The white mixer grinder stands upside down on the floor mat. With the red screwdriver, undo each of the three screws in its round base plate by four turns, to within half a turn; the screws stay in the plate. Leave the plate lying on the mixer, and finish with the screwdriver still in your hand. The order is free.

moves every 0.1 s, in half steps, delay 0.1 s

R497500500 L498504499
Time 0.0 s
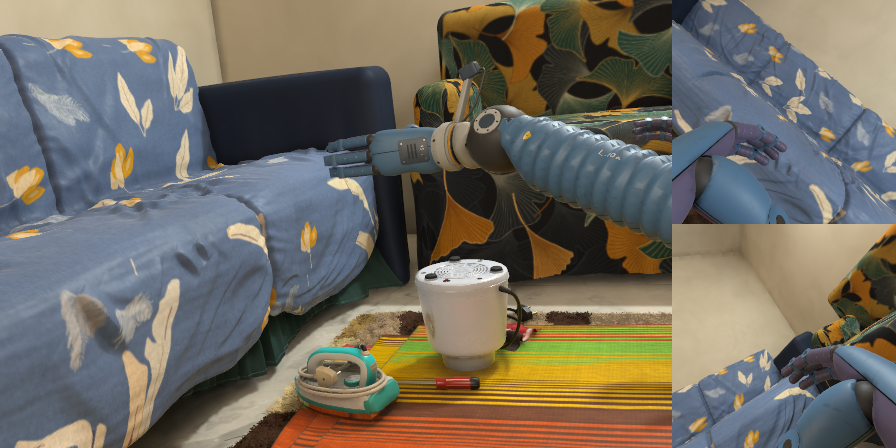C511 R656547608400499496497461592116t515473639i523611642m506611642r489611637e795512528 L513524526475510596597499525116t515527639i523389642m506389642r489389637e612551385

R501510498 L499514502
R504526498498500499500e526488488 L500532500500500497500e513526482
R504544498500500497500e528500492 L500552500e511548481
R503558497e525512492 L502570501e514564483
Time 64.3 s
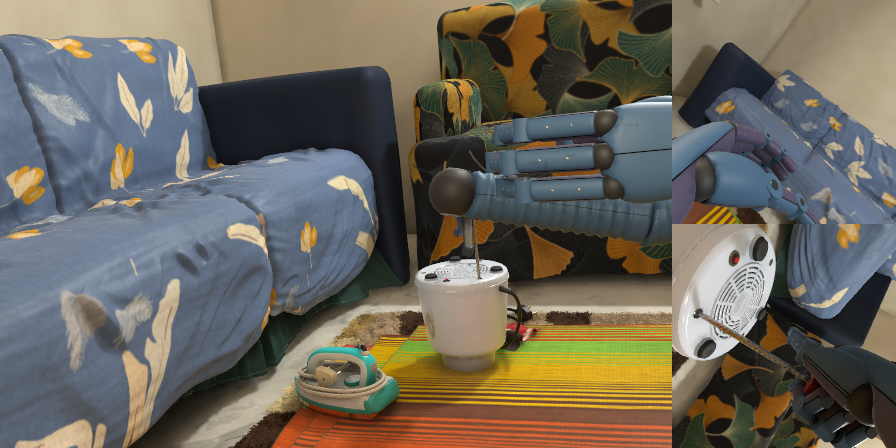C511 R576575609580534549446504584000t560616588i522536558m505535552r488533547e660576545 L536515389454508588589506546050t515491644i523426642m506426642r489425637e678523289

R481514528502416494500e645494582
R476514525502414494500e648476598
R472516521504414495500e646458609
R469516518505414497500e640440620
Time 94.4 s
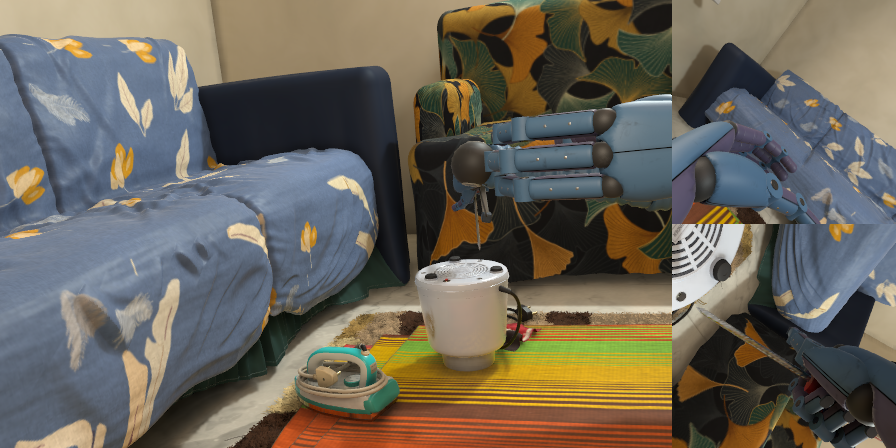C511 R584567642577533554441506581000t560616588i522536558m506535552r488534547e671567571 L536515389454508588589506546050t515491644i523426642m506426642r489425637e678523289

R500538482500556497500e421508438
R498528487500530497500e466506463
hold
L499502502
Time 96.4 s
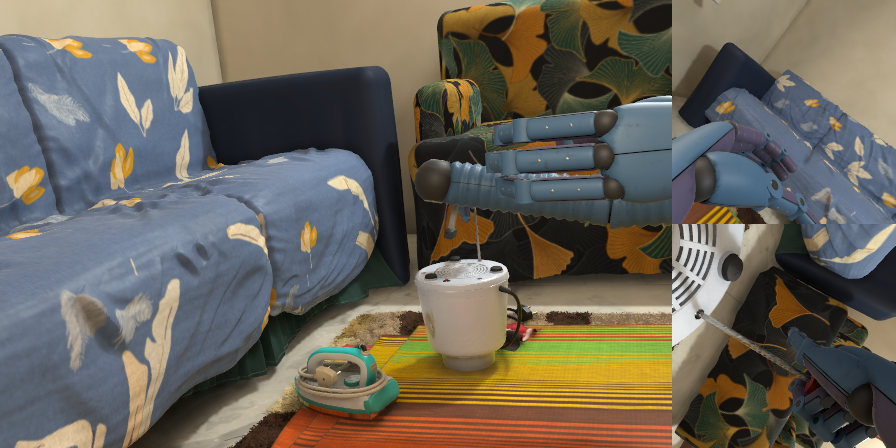C511 R585575638590535525472505596000t560616588i522536558m505535552r488534547e652570554 L536515389454508588589506546050t515491644i523426642m506426642r489425637e678523289

R492518522500448494500
R492518522502446494500
R490518521504446493500
R489518519504446493500
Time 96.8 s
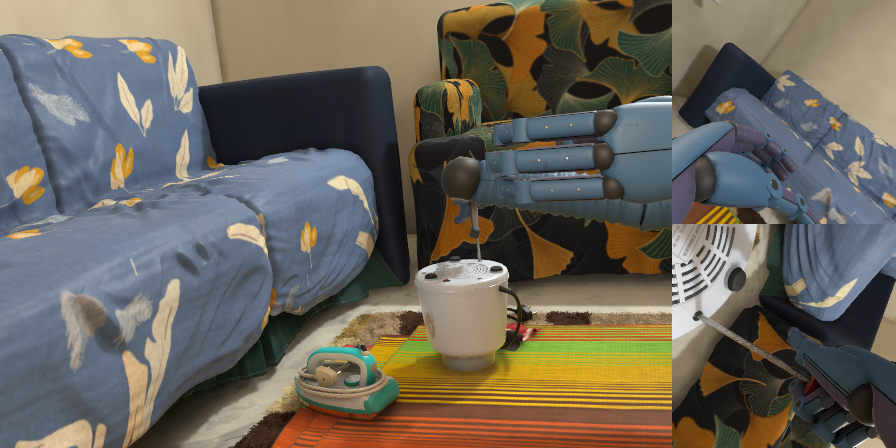C511 R583576644576536555440504580000t560616588i522536558m505535551r488533546e668573556 L536515389454508588589506546050t515491644i523426642m506426642r489425637e678523289

R487518518504446493500e614492548
R486518517504446495500e616484555
R484518515504446495500
R483518514505444497500
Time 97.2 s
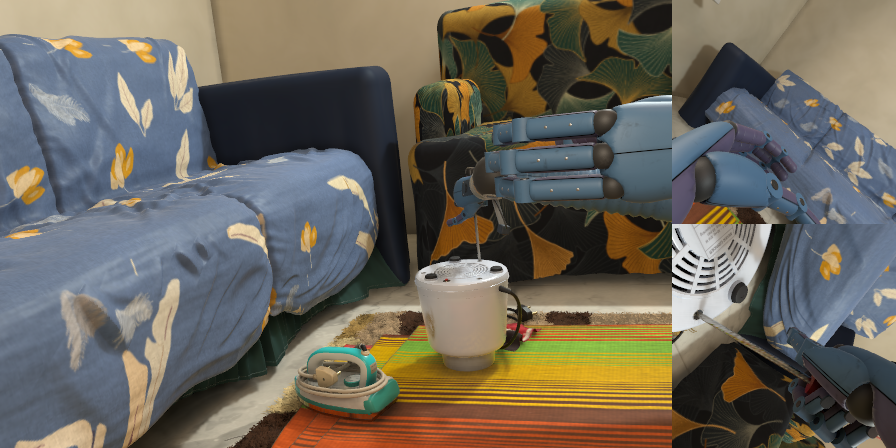C511 R579576649551536579415505553000t560616588i522536558m505535551r488533546e685572564 L536515389454508588589506546050t515491644i523426642m506426642r489425637e678523289

R481518510507444495500
R479518509505446497500
R479518509505446497500
R479518506507444498500
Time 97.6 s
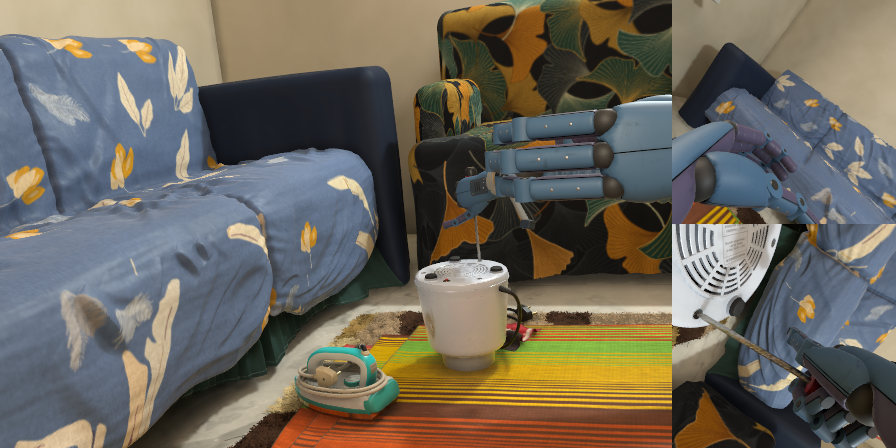C511 R573575651518535592402505517000t560616588i522536558m505535551r488533546e702566575 L536515389454508588589506546050t515491644i523426642m506426642r489425637e678523289

R479518503506444500500
R477518502506446500500
R477518502506446500500
R479518497506444500500
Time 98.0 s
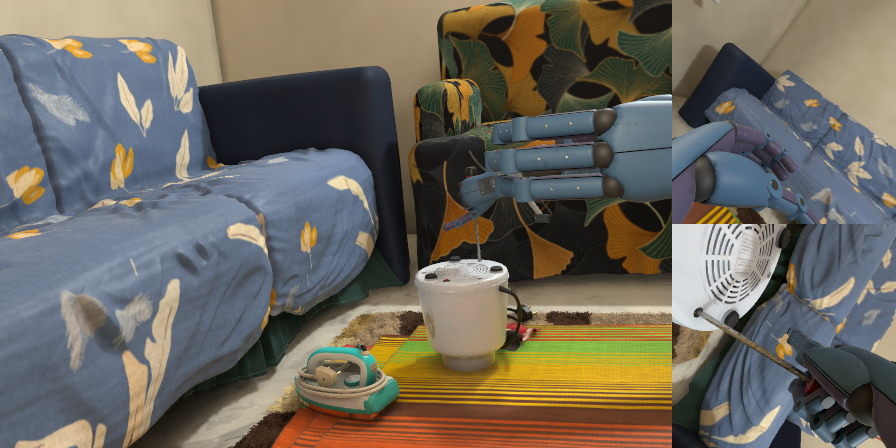C511 R567575652482534592402505480000t560616588i522536557m505535551r488534546e715552592 L536515389454508588589506546050t515491644i523426642m506426642r489425637e678523289

R478518495504444501500
R477520493504444501500
R478520492504444501500
R478520489504444501500
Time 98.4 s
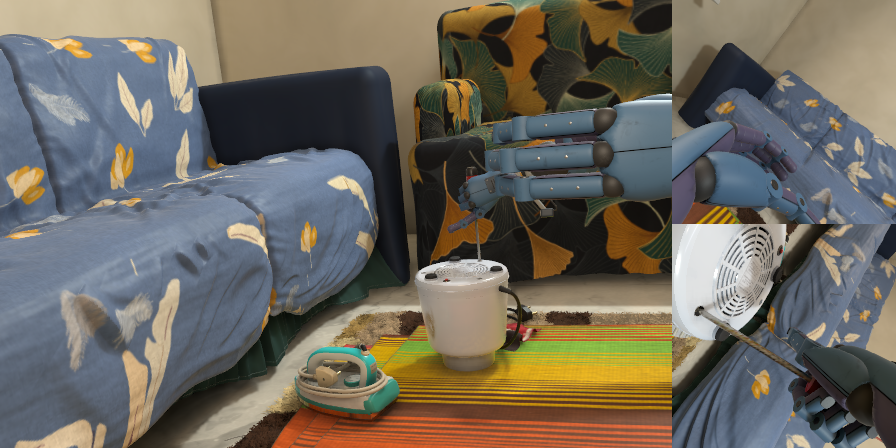C511 R561575651449534579417505445000t560616588i522536557m505535551r488533546e720531611 L536515389454508588589506546050t515491644i523426642m506426642r489425637e678523289

R478520486503444503500
R479520485503444503500
R482520482503444503500e501434533
R483518480503444503500e500454521
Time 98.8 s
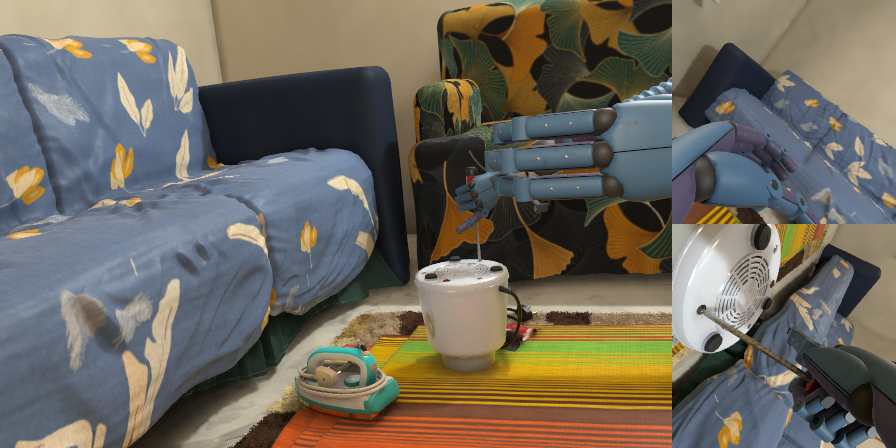C511 R556575647423534555443505418000t560616588i522536558m505535551r488533546e714510625 L536515389454508588589506546050t515491644i523426642m506426642r489425637e677523289

R486518480503444503500
R487518481502446504500
R493518481500446503500
R496518480502446504500
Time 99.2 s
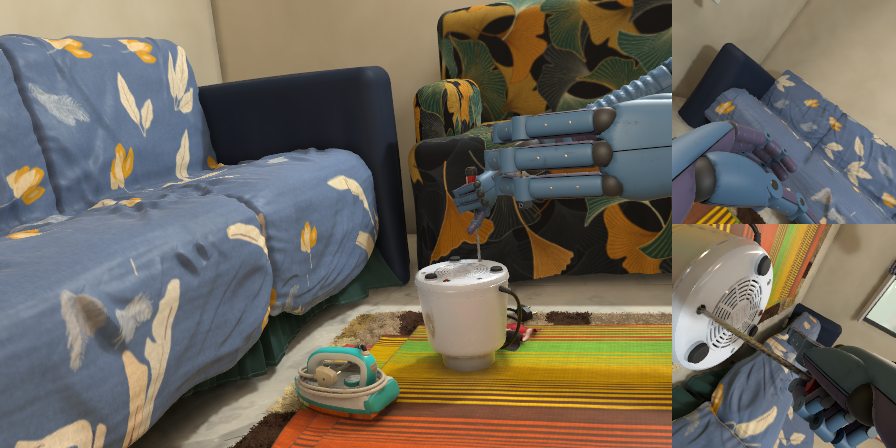C511 R552575641408534522479505402000t560616588i522536558m505535551r488533547e705506628 L536515389454508588589506546050t515491644i523426642m506426642r489425637e677523289

R496518480502446504500
R497518482500448503500
R497518485499456504500
R499516489500466506500
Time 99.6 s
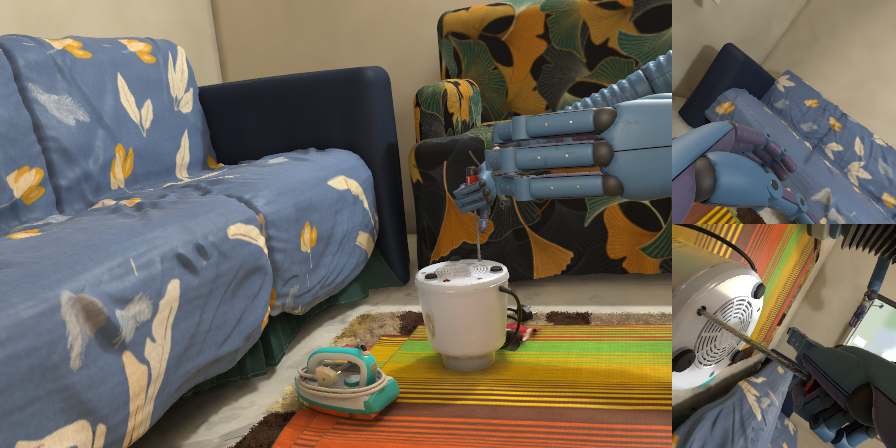C511 R551575635407535486517505402000t560616588i522536558m505535552r488533546e693509627 L536515389454508588589506546050t515491644i523426642m506426642r489425637e678523289

R500498494500480506500
R500480500499496504500
R498478514499524504500
R499492523500548503500
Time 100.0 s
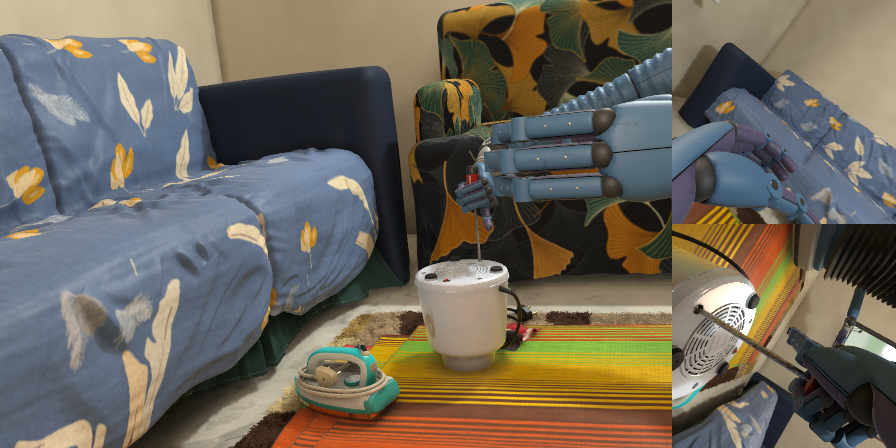C511 R552573632410534473531505405000t560616588i522537558m506535552r488533547e688510627 L536515389454508588589506546050t515491644i523426642m506426642r489425637e678523289

R504506530502570501500e632432521
R507504535500582503500e632434515
R513504534499582502500e621450506
R516510527500572500500e605476495
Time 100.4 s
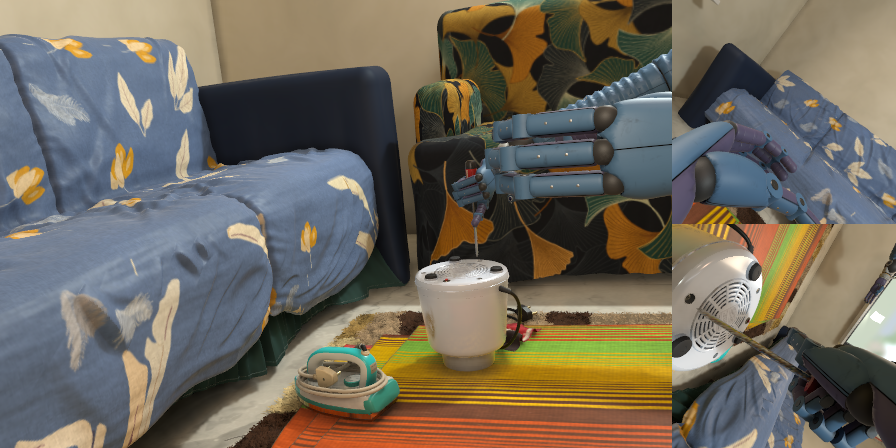C511 R551571640406532515486506401000t560616588i522537558m506535552r488533547e704505629 L536514389454508588589506546050t515491644i523426642m506426642r489425637e678523289

R516510524500564500500e595506481
R516506521500562500500
R518508518498568499500 L498506499
R525506516500574500500e576610420 L498506499
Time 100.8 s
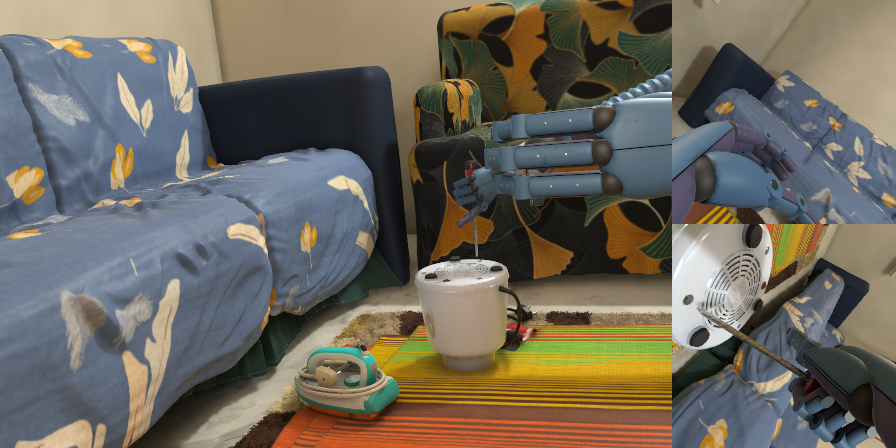C511 R555571647424532556442505419000t560616588i522537558m506535552r488533547e715510625 L536515389454508588589506546050t515491644i523426642m506426642r489425637e678523289

R531508519500578500500e555618411
R534506516500584500500
R538508508500590500500
R540508503501594498500
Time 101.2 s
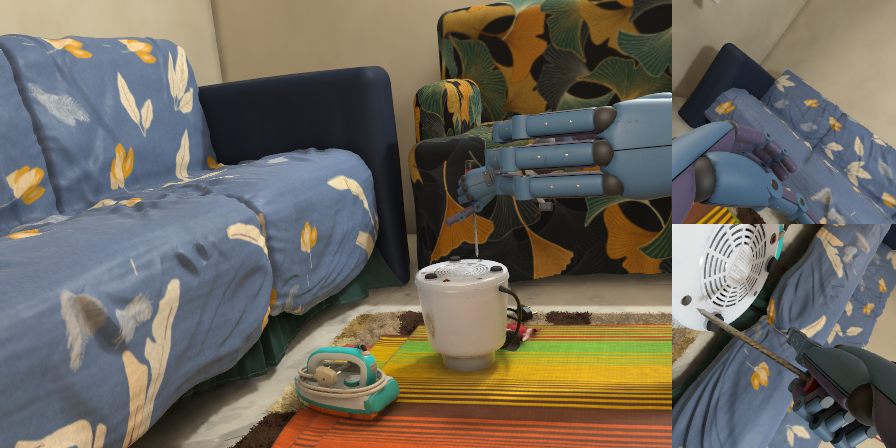C511 R563571652464533587409505460000t560616588i522537558m506535552r488533547e719535607 L536515389454508588589506546050t515491644i523426642m506426642r489425637e678523289

R539508494503596500500e433616382
R537506487503598500500
R535506480501604498500 L499506502
R533506473500610500500
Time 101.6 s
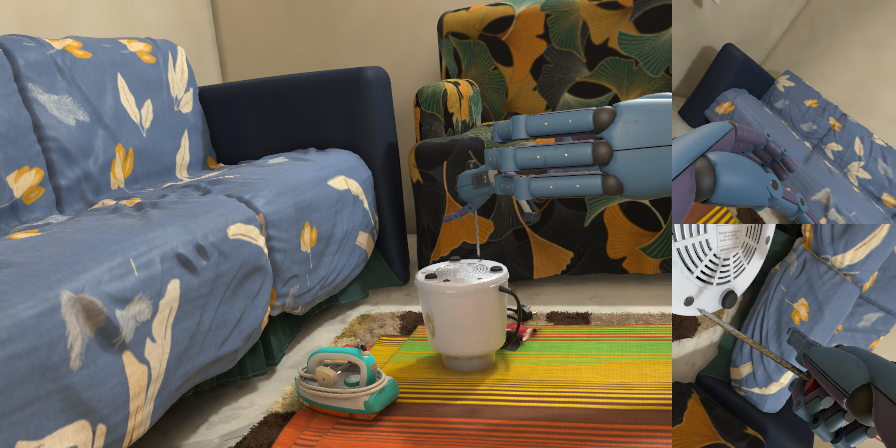C511 R575571652525533591403505525000t560616588i522537558m506535552r488533547e701562582 L536515389454508588589506546050t515491644i523426642m506426642r489425637e678523289

R526506464500614500500e342532423
R518506457501610498500e344508440
R505504460501594498500e357500430
R499504467500572500500e388496433
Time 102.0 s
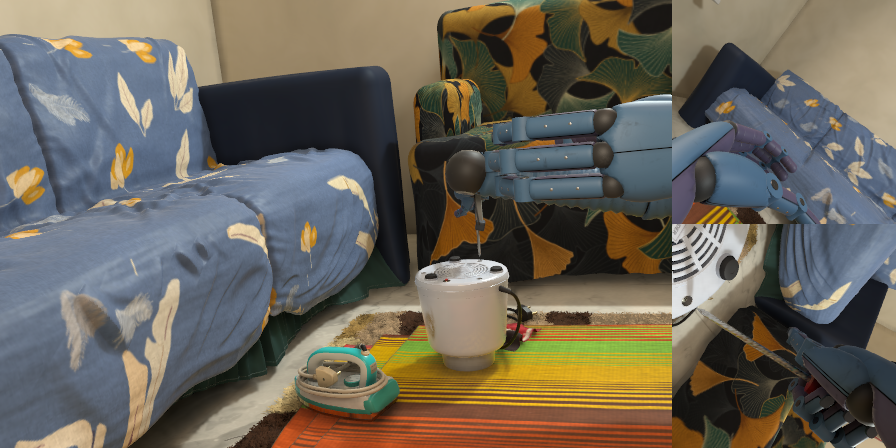C511 R585571643582533547449505586000t560616588i522537558m506535552r488533547e667570565 L536515389454508588589506546050t515491644i523426642m506426642r489425637e678523289

R497506482498540499500e443496465
R497506495500514497500
hold
R496506502
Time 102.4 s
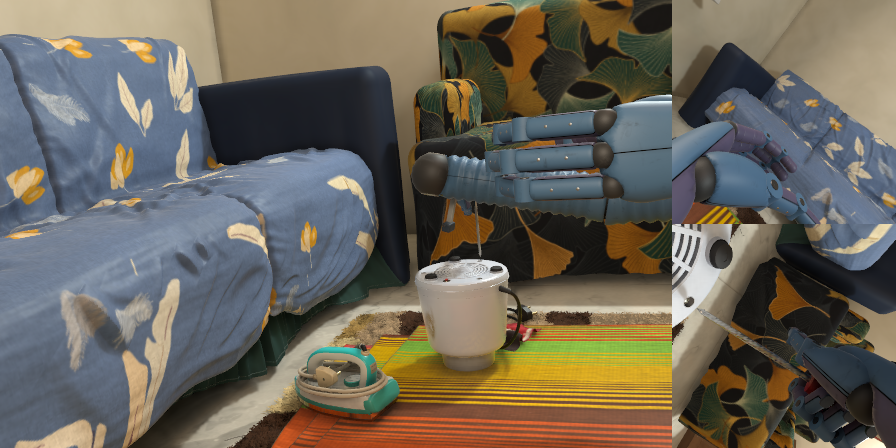C511 R586571636593533518479505598000t560616588i522537558m506535552r488533547e649568555 L536515389454508588589506546050t515491644i523426642m506426642r489425637e678523289

hold
R497506503
R497512503
R496522505499502502500
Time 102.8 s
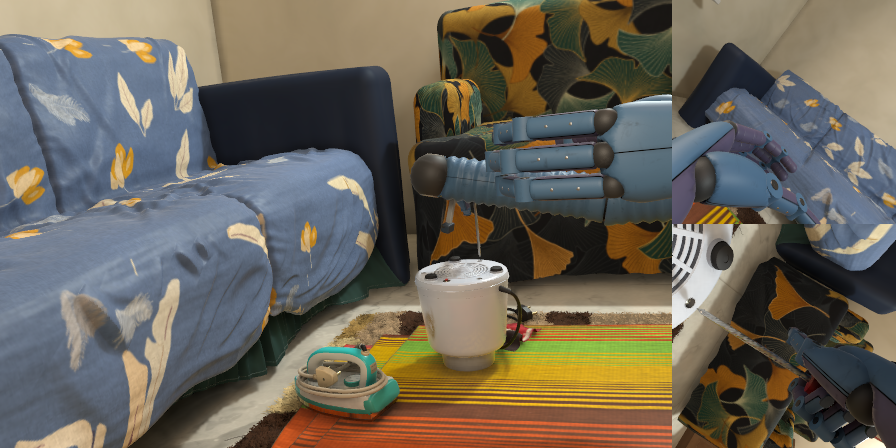C511 R586571636593533518479505598000t560616588i522537558m506535552r488533547e649568555 L536515389454508588589506546050t515491644i523426642m506426642r489425637e678523289

R495526503
R497520503
R497516503
R497516503
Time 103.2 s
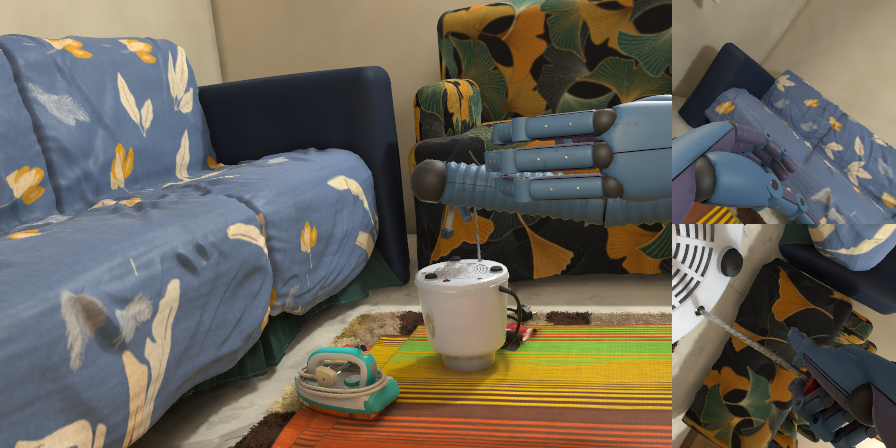C511 R586575636593533517480506598000t560616588i522536558m506535552r488533547e648568555 L536515389454508588589506546050t515491644i523426642m506426642r489425637e678523289

R498518506499490502500
R497516513500474500500
R496516520500454497500
R494516529501434496500
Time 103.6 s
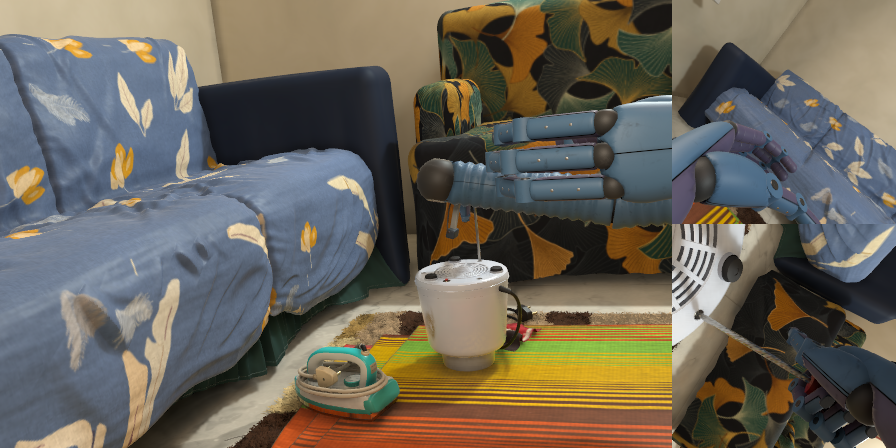C511 R585575639589535528468505595000t560616588i522536558m505535552r488534547e652569554 L536515389454508588589506546050t515491644i523426642m506426642r489425637e678523289

R488514532501422496500
R484514531501418496500e659508552
R479514527502418494500e660492566
R476514522504418495500e659474576
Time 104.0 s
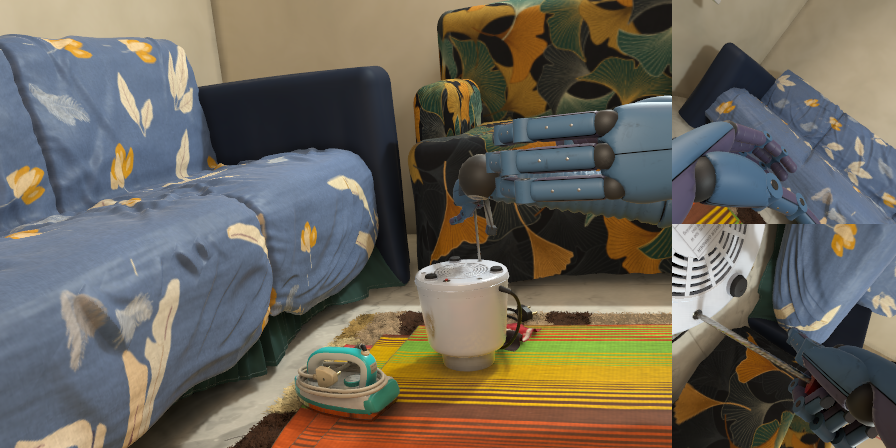C511 R581575647561536570423505564000t560616588i522536558m505535552r488534547e675573560 L536515389454508588589506546050t515491644i523426642m506426642r489425637e678523289

R472514518505418497500e657456587
R470516514504418498500e653434602
R470516511504418498500
R468516507504416498500
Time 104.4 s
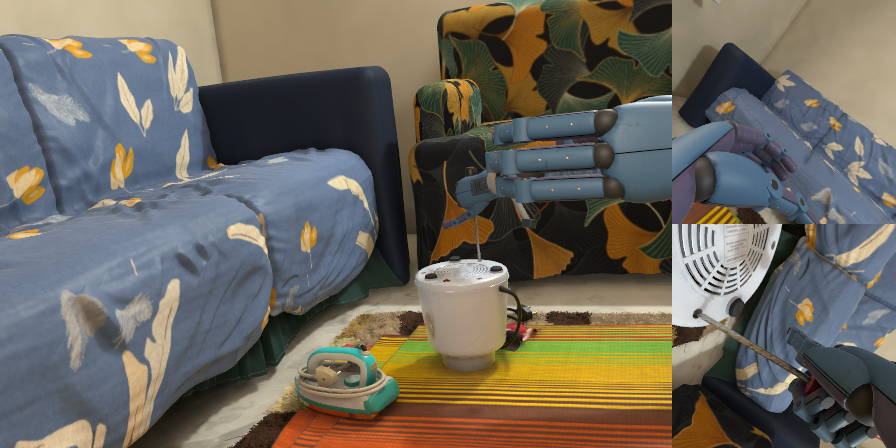C511 R572575652513535593401505512000t560616588i522536558m505535551r488534547e701566576 L536515389454508588589506546050t515491644i523426642m506426642r489425637e678523289

R467516501503416500500
R466516497503418500500
R467516493503420500500
R469516487503420500500 L497504500
